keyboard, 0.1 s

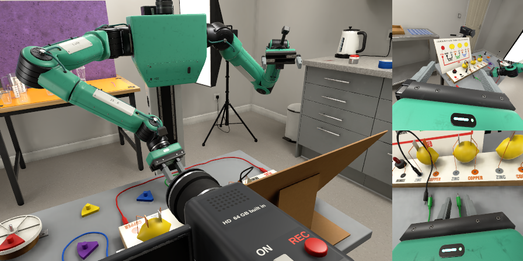R -61 460 695, 50 63 -60, -77 0 -64, 32. L 305 168 993, -19 19 -96, -98 2 20, 110. Camera 507, -1 38 92, 100 3 0

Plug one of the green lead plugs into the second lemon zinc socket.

R> d2 f8 s2
